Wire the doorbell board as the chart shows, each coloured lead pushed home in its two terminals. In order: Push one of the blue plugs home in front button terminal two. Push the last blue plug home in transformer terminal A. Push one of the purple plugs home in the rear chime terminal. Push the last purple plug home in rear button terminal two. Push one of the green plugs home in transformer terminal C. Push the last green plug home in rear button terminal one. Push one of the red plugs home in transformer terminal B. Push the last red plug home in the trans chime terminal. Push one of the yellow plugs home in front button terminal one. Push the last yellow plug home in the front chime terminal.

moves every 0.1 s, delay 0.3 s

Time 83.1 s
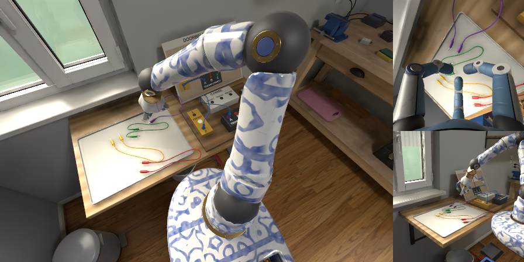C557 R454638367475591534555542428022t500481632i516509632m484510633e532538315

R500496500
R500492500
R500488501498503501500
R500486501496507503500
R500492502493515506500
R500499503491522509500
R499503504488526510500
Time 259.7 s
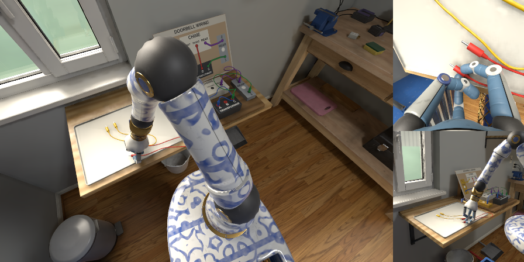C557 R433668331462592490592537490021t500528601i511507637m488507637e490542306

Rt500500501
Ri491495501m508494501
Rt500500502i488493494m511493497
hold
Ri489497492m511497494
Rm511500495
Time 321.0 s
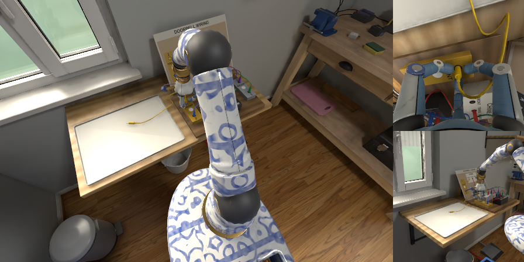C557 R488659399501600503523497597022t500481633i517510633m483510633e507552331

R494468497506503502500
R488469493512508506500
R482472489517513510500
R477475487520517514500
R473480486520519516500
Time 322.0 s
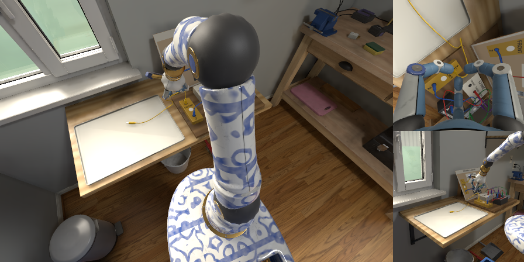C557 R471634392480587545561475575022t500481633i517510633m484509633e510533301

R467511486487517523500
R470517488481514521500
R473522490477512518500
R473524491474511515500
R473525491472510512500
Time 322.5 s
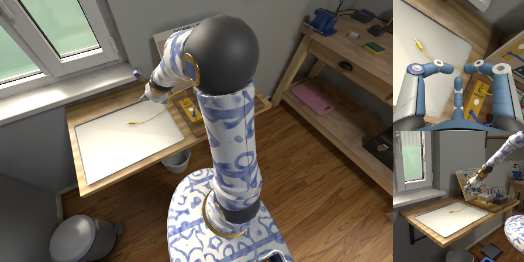C557 R451638384462579547587514547022t500481633i517510633m484509633e511535305

R474525492470508510500
R475524492472507508500
R479521493478505505500
R483517494486502503500
R489511496493501502500
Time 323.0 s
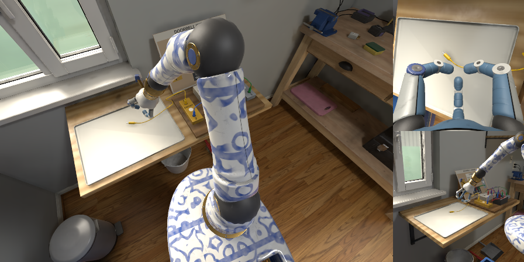C557 R436651378449585514586550512022t500481633i517510633m484509633e507545323

R494506497
hold
hold
hold
hold
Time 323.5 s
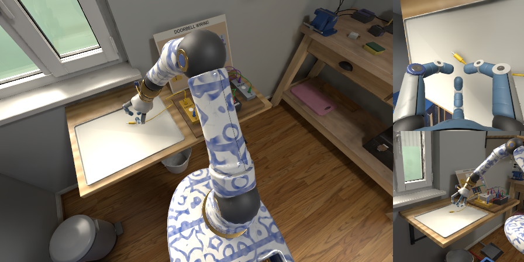C557 R429658375446584501584554499022t500481633i517510633m484509633e504551329

hold
Rt500508504
Rt500514503
Rt500520494
Rt500524485
Rt500523483
Rt500520481
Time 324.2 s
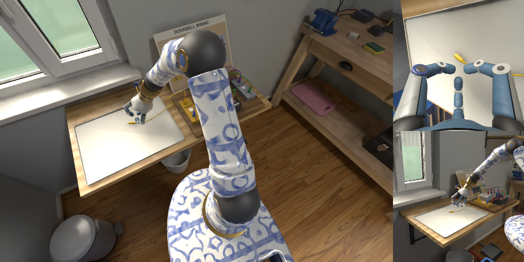C557 R430658375446584501584554499016t500491636i517510633m484509633e504551329

Rt500518480
Rt500512484
hold
hold
R495505500
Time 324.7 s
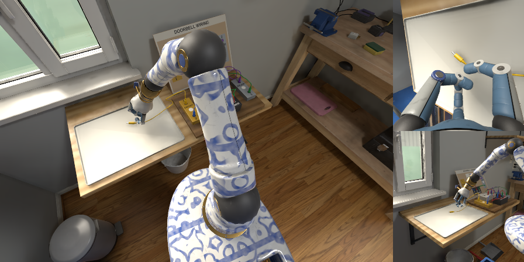C557 R430658375446584501584554499026t500524608i517510633m484509633e504551329

R489510500
R483517500
R481521500500501500500
R484521500t500500501
R489517500
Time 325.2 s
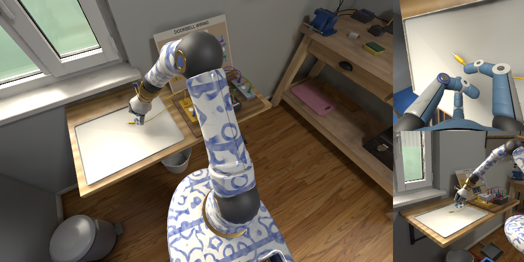C557 R426661375446584501584554499029t500528602i517510633m484509633e501554331

R495512500t500500499e500510508
R498507500e503506506
Re502502503
hold
hold
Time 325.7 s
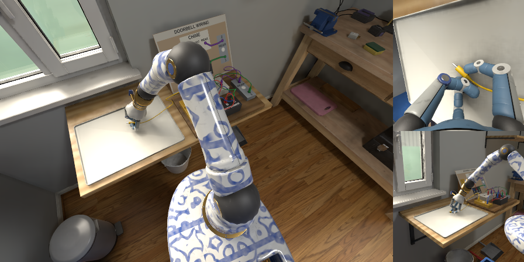C557 R420670375446584501584554498029t500528602i517510633m484509633e498560335

Rt500500501
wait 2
Ri492495502m509495502
Ri491495501
Rt500500499i490494500m510495500
Ri489494497m512494497
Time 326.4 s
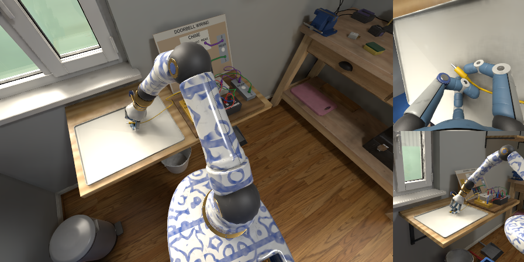C557 R420671375446584501584554498027t500528602i516509634m485509633e498561335

Ri487495495m513494494
Ri486496494m513496494
hold
Rt500500501i487499493m513499493
Ri487499493
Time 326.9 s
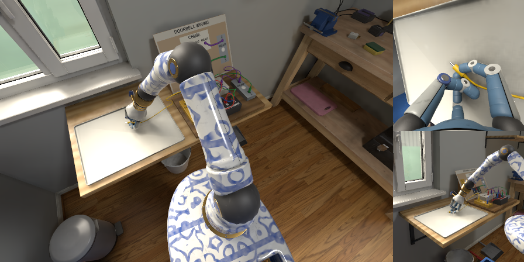C557 R420671375446584501584554498018t500528601i511502637m490502637e498561335

hold
hold
R500497500
R500493500
R502486500501500500500
R505479501504499500500
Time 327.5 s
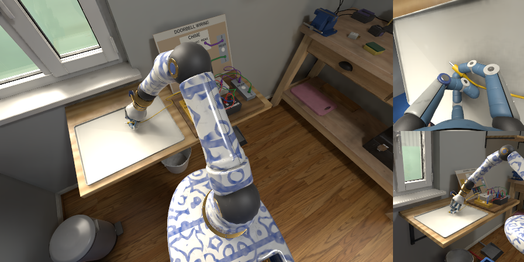C557 R420670375446584501584554498018t500528602i511502637m489502637e498560335

R513472505510498500500
R521467508516497499500
R526464509521496497500
R527462510523495495500
R529462511522495492500
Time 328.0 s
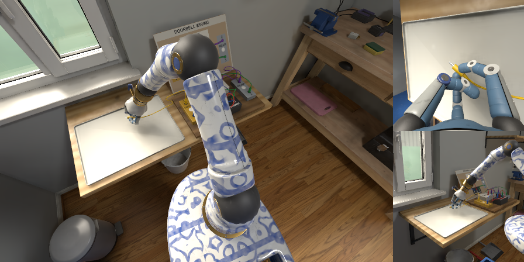C557 R425658378446583512584553508018t500529602i511502637m489502637e503551328

R529462512521495489500
R529462512520495487500
R530465513519495485500
R535474515516496482500
R540483518515496480500
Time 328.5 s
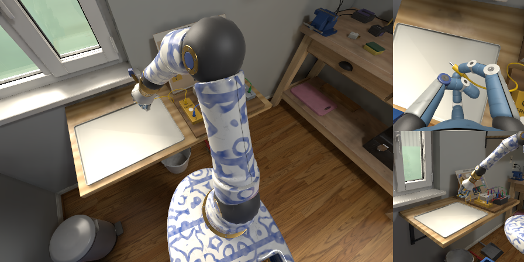C557 R441637385456580541589531535018t500528602i511502637m489502637e508536308

R545492520513497479500
R548498522511498478500
R549501523509498476500
R549501523508498475500
R550501523506499475500
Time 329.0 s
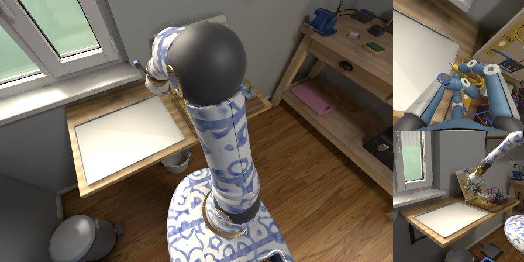C557 R464629395481578559589488545018t500529602i511502637m489502637e503533295

R550500523505500475500
R549500523504500474500
R548502522503501473500
R542507520502502474500
R535514517501502474500
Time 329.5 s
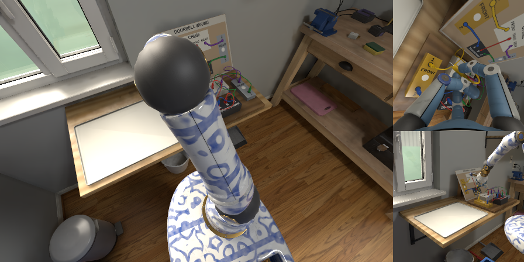C557 R491629407513573567572447545018t500528602i511502637m489502637e491538296

R525524512499502474500
R516531509499502476500
R508531505500502481500
R504525503500502487500
R503517501
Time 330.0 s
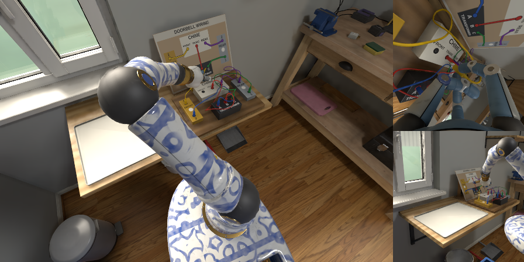C557 R509639414545560566542421544018t500529602i511502637m489502637e468558304

R501509501500500498500
hold
hold
R500500500
hold
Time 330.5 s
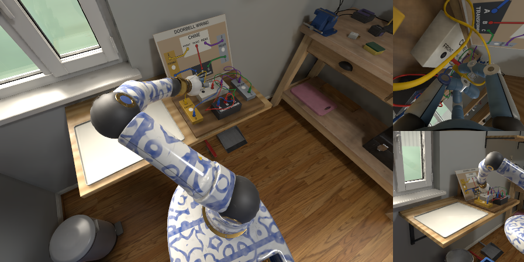C557 R510647415553554565533416543018t500528602i511502637m489502637e460570306

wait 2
R496504499
R493508499
R495509500
R499507500
R502504501
R503503501
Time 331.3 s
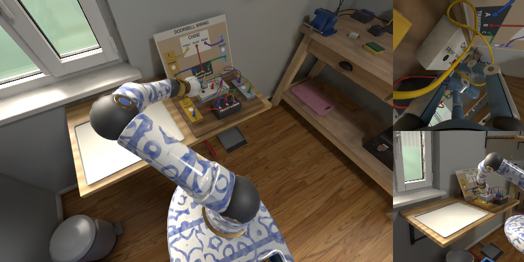C557 R508649415553554565533416543018t500529602i511502637m489502637e458573306

R504502501
R504502501
R503502501
R501502500
R499503499
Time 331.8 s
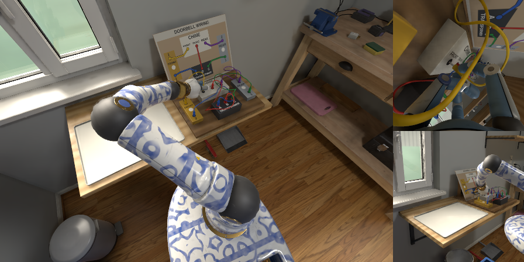C557 R509651415553554565533416543018t500528602i511502637m489502637e458574307

R499503499
R499504500
R499505500
hold
hold
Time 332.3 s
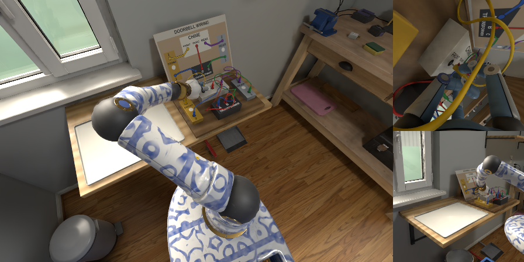C557 R509653415553554565533416543018t500529602i510503637m489503637e457575307

hold
hold
hold
hold
R499503500502501496500
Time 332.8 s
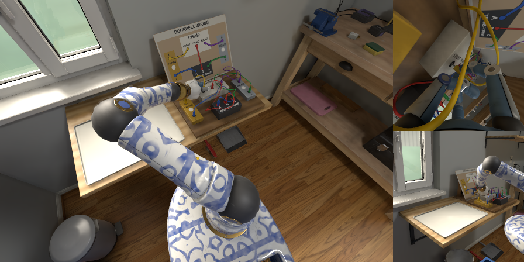C557 R509653415553554565533416543018t500528602i510505638m489504638e457576308

R498503500503501493500e487521494
R499503500501500496500
R501503501499499501500
R500503500501500498500
R497503500503500492500
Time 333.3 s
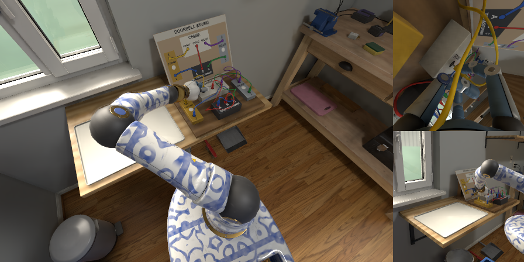C557 R509653415556550566529413541018t500528602i510505638m489504638e455580306

R497503500502500495500
R501501500500500501500
R502501500499499503500
hold
hold
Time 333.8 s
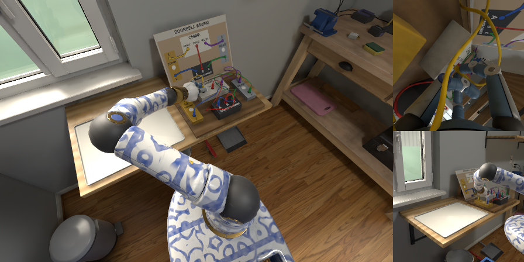C557 R509654415558547566526412540018t500529602i510504638m489504638e453583305

Ri504503500m496503500
Ri509506499m491506499
Ri509506499m491507499
Ri512508502m489508502
Rt500500499i512508506m488508506
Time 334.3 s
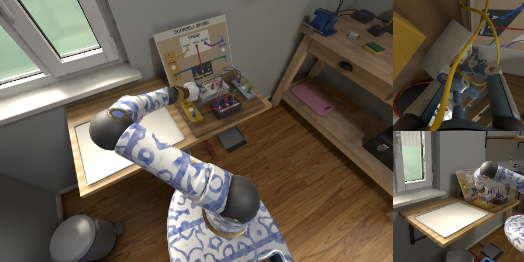C557 R509654415557548566527413541023t500528602i513506637m486506637e453582305

Ri505503505m495503505
Ri500500504m499501504
Ri499500504m501500504
Ri500501504m500501504
Rt500500501i501501503m499501503
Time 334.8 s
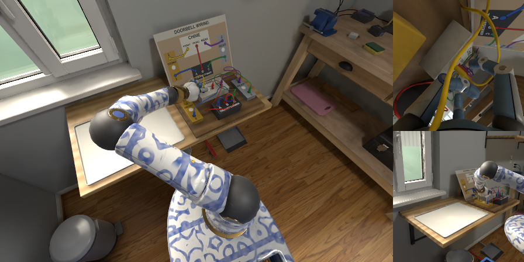C557 R509654415557548566527413541043t500528601i526515642m474514642e453582305

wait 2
R497498497t500477521i507504494m493504494
R495497494t500453530i502501487m498501487
R495494493499500501500i501500488m500500488
R496492494496500503500i495497492m505497492
R499492497489501509500t500491503i492496497m508496497
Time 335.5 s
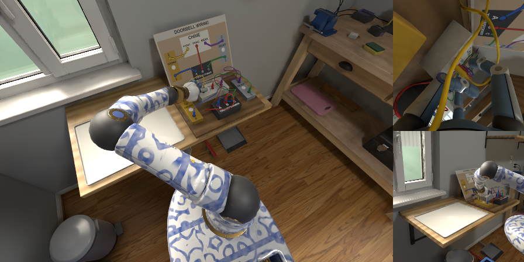C557 R508654414557548567527413541039t500517614i528516643m472516643e453581304

R501495500483501515500t500494501i491495499m509495499
R505496504475501522500t500500501i495497500m505497500e585436541
R507495508468501528500t500501500i496497500m504497500e595453548
R509496512466501531500t500500499i498499499m502499499e589481551
R508501513467500531500t500505497i491495495m509495495e575507553
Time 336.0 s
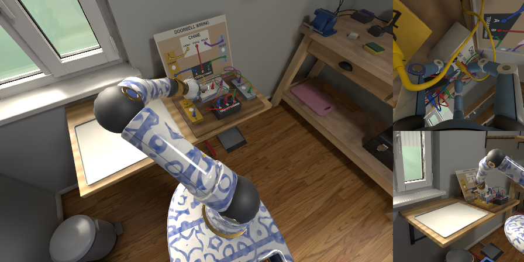C557 R507652412548569554541427555028t500480633i520512633m480512633e476557314

R507503511475500525500t500499499i498499499m502499499
R505503506484500517500t500504498i494496497m506496497
R502502502492500509500t500498502i502501503m498501503
Rt500501500i498499500m502499500
R500501500t500498502i503502502m497502502
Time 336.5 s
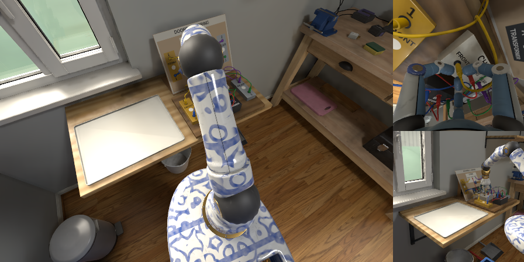C557 R510653416507599507563490577017t500483631i514508630m486508630e508558337

hold
hold
hold
hold
Rt500506500i496498501m504498501
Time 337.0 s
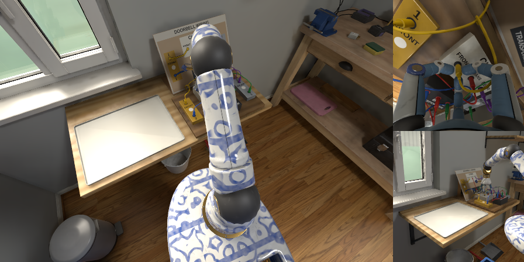C557 R510653416502600503563496578019t500482632i515509632m485509632e510559338

R501501500
Ri496498500m504498500
R501501500t500504500i495497500m505497500
Rt500499500i495497500m505497500
Rt500499500i500500499
R500502500t500508495i490494492m510494492
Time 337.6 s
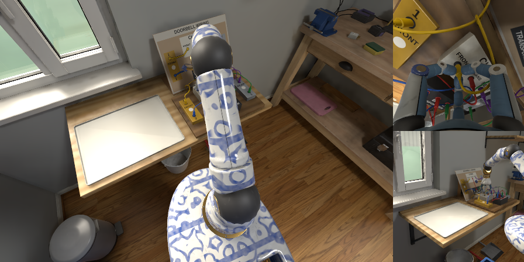C557 R510653416502600503563496578010t500488633i512507633m489507633e510559338

R499503499t500517489i480489482m519489482
R499505499t500517488i478488481m520489480
R500507500t500517488i479488481
R501509500t500518486i477486478m522487478
R501510500t500520484i475485475m524486475
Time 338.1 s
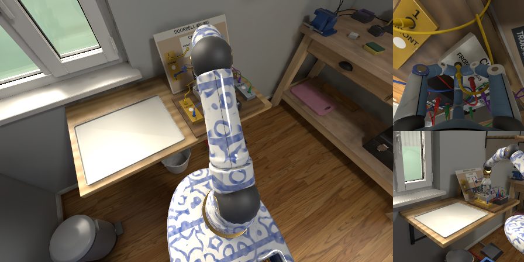C557 R510654416502600503563496578007t500488632i510506632m491505632e510559339

R500511500
R500512500
hold
hold
R500500501500500500500
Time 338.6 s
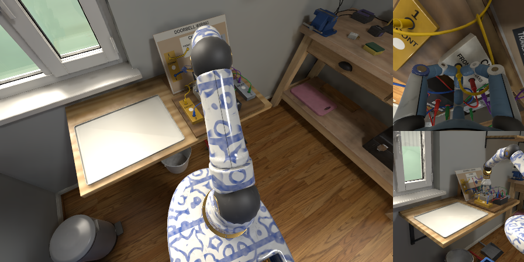C557 R510656416502600503563496578007t500489632i510506632m491505632e509560339

hold
hold
hold
R500500500
hold
